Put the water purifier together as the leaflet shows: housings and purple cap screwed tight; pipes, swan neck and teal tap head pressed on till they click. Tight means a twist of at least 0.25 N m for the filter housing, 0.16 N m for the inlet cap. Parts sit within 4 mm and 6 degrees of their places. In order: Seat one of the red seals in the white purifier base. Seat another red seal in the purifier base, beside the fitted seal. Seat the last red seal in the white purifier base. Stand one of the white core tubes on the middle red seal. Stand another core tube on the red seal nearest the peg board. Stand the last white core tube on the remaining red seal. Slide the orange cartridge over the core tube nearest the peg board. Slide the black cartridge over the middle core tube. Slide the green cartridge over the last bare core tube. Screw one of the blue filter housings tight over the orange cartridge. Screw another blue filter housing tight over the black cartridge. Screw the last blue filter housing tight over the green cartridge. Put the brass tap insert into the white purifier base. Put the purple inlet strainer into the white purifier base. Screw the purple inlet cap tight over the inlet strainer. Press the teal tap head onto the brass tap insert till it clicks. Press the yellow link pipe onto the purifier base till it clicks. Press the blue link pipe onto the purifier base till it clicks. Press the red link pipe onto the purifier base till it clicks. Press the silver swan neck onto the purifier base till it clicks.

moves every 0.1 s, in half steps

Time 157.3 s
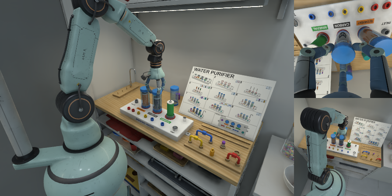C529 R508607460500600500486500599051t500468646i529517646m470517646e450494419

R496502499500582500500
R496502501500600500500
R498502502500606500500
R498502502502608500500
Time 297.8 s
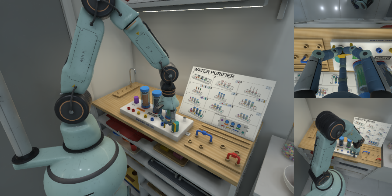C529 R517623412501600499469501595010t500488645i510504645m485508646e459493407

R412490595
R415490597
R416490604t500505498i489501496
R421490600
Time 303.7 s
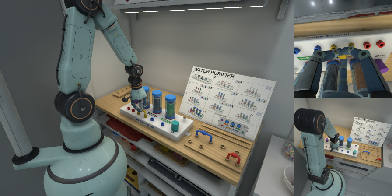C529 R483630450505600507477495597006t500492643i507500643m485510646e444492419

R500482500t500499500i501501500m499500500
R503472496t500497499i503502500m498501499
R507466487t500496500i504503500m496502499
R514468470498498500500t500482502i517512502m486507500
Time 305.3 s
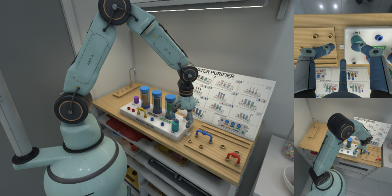C529 R540623408500600501470499595047t500468646i527516646m473516646e476502405

R599516463
R579514471498500498500
R555510480
R531506490
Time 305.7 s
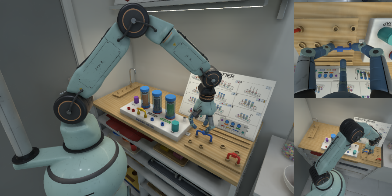C529 R558626401499600501469499595047t500468646i527516646m473516646e489511401

R515502495
hold
hold
hold
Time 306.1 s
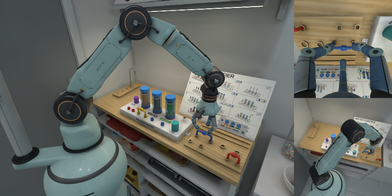C529 R560627400500600500469500595047t500468646i527516646m473516646e490512401

R500508502498498500500t500504500i496498500m504497500
R501516504
R501522506500498500500t500504500
R499526504500498500500t500504500i496498500m504498500
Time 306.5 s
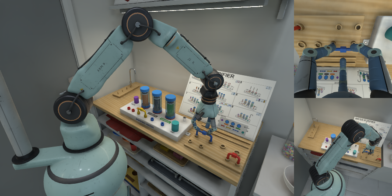C529 R560630401500600500468500595039t500472646i524514646m476514646e491513401

R500526502t500504500i497498500m504498500
R500522502t500504500i497498500m504498500
R500518502t500504500i497498500m504498500
R500512500t500504500i497498500m504498500
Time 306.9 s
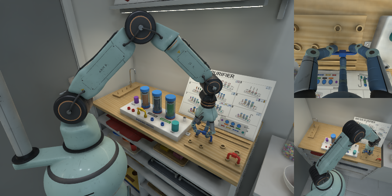C529 R560635401500600499468500595030t500477646i520512646m481511646e493516402

Rt500504500i497498500m504498500
Rt500504500i496498500m504497500
R500500500t500504500i496498500m504497500
Rt500504500i496498500m504497500
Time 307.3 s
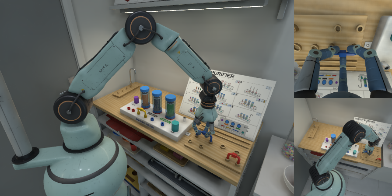C529 R560635401500600499468501595020t500482646i516510646m485509647e493516402

Rt500504500i496498500m504498500
Rt500504500i496498500m501500500
Rt500505500i496497500m500500499
R500498500t500503498i497498498m506496497
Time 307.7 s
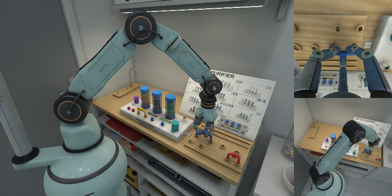C529 R560635401500600499468501595016t500485647i514508647m485509647e493516402

R500490500t500505497i493496496m512493494
R498476502i493496495m512492494
R487456505t500505497i493497496m510493495
R469440512
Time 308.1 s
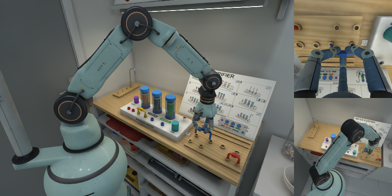C529 R558628402500600499468501595014t500485646i513506645m487508646e490513402

R442432525t500506497i493499497
R420436535
R404448540t500507497i492499496
R398462541i491498496m512492494
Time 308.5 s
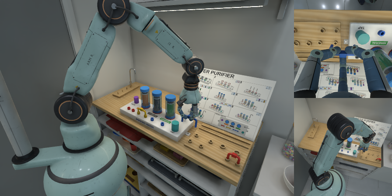C529 R540615410501600499468501595014t500485646i513507645m486508647e473500405

R391478545t500508496i490497495m513491492
R389494547
R392508550502502502500
R402518554m512491493
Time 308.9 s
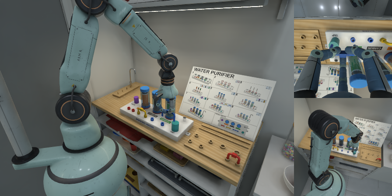C529 R516614420501600499469501595014t500486645i513507645m487508646e455492407

R422522556
R445522552
R467518540
R482512527
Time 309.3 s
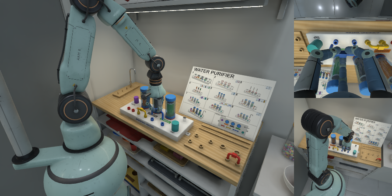C529 R506619430501600499469501595014t500485645i513507645m487507646e450491411

R493506513
Ri490498496
hold
hold
R500502500
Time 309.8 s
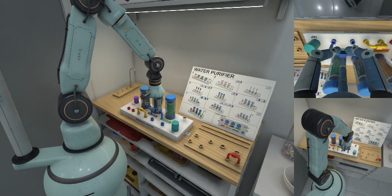C529 R505619431500600500469500595014t500486645i512507645m486507647e450492411

R500506500500500498500
R500510500503498496500
R500512500503498496500
R500512500503500496500
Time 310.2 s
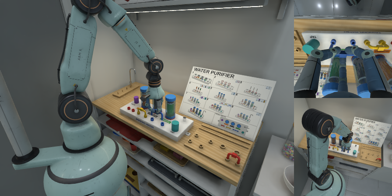C529 R505621431502600501468500595014t500486645i512507645m486507647e451492412

R502510502501498494500
R500510500501498496500
R500512500
R500512500
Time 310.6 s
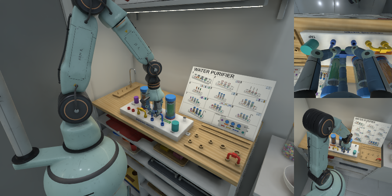C529 R505623432504600502467500594014t500486645i512507645m486507647e451492412

R500512500
R500510500
R500510500
R500512500
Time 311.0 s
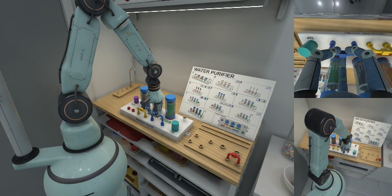C529 R505626432504600502467500594014t500486645i512507645m486507647e453493413

R500512500t499507497i491499496m513491492
R500510500
R502512500
hold
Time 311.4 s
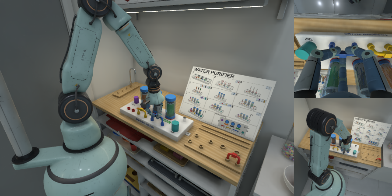C529 R505628432504600502467500594014t500485646i512507645m486507647e455494414

R500502500
hold
hold
hold
